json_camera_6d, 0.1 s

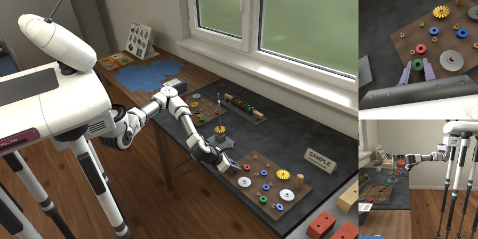R 255 212 1135, 77 38 51, 26 54 -80, 25. Base. Camera 902, -13 -80 -58
{"arm": {"position": [0.255, 0.212, 1.135], "rotation": [0.585, -0.748, -0.314, 0.265, 0.542, -0.798], "gripper": 0.025}, "base": [0.000, 0.000, 0.000]}

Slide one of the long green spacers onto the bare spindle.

{"arm": {"position": [0.250, 0.181, 1.118], "rotation": [0.585, -0.748, -0.314, 0.265, 0.542, -0.798], "gripper": 0.022}, "base": [0.000, 0.000, 0.000]}
